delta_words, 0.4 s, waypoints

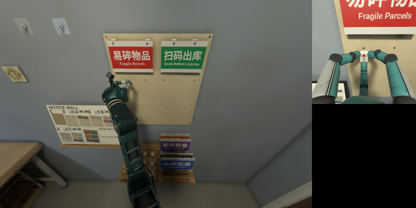R -163 205 491, 1 -4 100, 86 50 1, 21, tips 0 -19 152, 16 9 152, -17 10 151. Base. Head 86 33. Camera 734, 0 54 84, 100 0 0

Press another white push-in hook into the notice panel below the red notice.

R left 2 up 4 away 12 tipaway 0 close 15t500521488i474484482m526485483 B500500500
